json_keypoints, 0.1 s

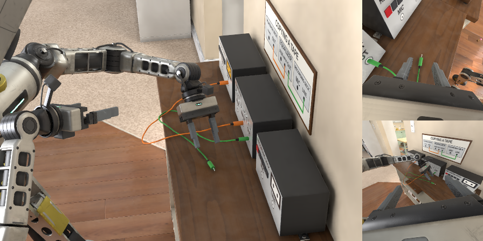R 329 -22 333, 38 87 -31, 92 -33 21, 110. L 531 251 74, 37 -56 -74, -83 -55 0, 50. Camera 814 -1012 1005, -23 80 -55, 97 24 -5
{"right": {"points": [283.3, -126.7, 371.1, 269.3, -1.0, 319.8, 389.0, -43.7, 347.2]}, "left": {"points": [486.3, 318.0, 163.7, 501.3, 231.6, 74.6, 559.7, 270.4, 74.3]}}

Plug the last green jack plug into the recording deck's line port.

{"left": {"points": [488.5, 314.5, 154.7, 513.7, 234.8, 65.6, 552.0, 260.4, 65.4]}}
